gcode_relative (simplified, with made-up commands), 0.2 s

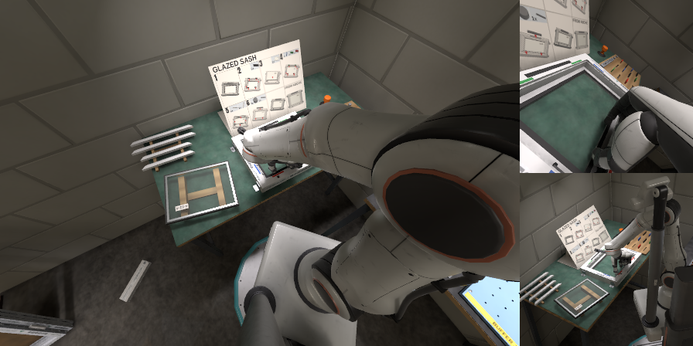R 419 222 36, 1 1 -100, 82 -57 0, 36, tips 21 27 177, 21 106 178, 9 62 105, -14 57 93, -31 55 84. Base. Camera 3 178 698, 46 15 -87, 32 -95 0

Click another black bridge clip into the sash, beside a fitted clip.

G91 G1 X-3.4 Y-3.6 Z0.0 A0.0 B0.0 C0.0 S35.9
